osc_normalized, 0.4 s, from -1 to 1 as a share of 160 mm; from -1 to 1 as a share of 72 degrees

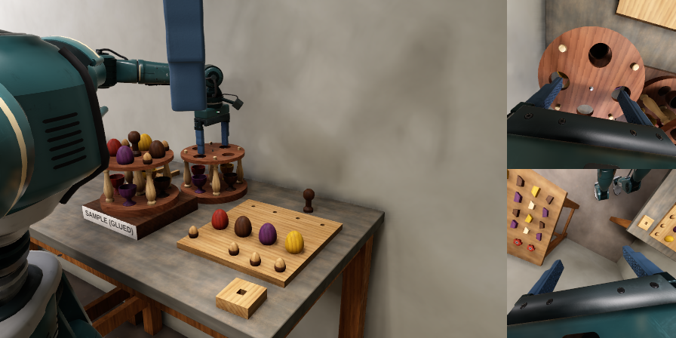R 297 -291 456, 0 0 -100, 0 100 0, 110. L 341 608 149, 0 1 -100, -67 -74 0, 102. Base. Camera 303 -603 492, 12 94 -33, 99 -13 -1

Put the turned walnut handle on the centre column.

[0.000, 0.000, 0.000, 0.000, 0.000, 0.000, -1.00, 0.292, -0.214, 0.172, 0.000, -0.002, 0.154, -0.52, 0.000, 0.000, 0.000]
